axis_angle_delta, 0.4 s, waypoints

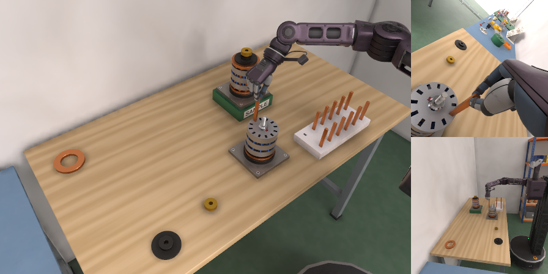R 565 72 231, -5 10 -99, -1 100 10, 0, tips 13 31 104, 14 44 106, 5 38 53, -9 36 47, -18 35 43. Base. Camera 19 681 891, 56 -42 -72, -60 -80 0

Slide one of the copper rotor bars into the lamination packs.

position: 0.2 -0.1 -1.0; rotation: 0.47 0.61 -0.64 0.8; thumb: 0.3 1.3 -0.5; index: 0.2 -1.3 -0.6; middle: 0.0 0.0 0.0; ring: 0.0 -0.1 0.0; little: 0.0 0.0 0.0
base: 0.0 0.0 0.0
